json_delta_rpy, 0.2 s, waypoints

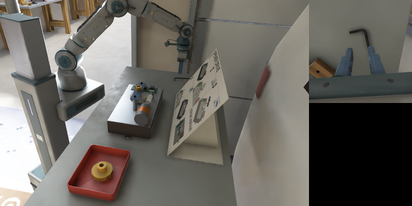R 407 -492 58, -1 0 -100, 92 38 -1, 27. Base. Camera -649 -911 573, 73 40 -55, 50 -86 5

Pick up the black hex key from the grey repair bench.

{"arm": {"position": {"x": 17.8, "y": 0.8, "z": -4.7}, "rotation": {"roll": -0.2, "pitch": 0.0, "yaw": 8.0}}, "base": {"forward": 0.0, "left": -0.1, "turn_left": 0.0}}
